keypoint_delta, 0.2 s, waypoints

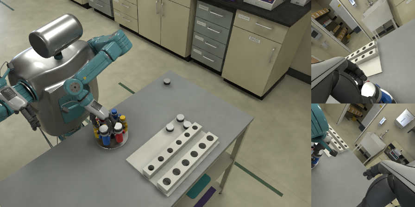R -463 695 625, 0 100 0, 82 0 -57, 96, tips 15 -12 123, 21 106 124, 4 106 125. L -224 865 729, 2 100 -1, -96 2 28, 41, tips 16 -19 124, 21 -74 125, 4 -75 126. Base. Camera 1016, 0 70 71, 100 -1 0

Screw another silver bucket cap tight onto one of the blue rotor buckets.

R500499500500501501500501501t500500500i500500500 L499507500519500489481501516t500495500i500505500m500506500 B500500500
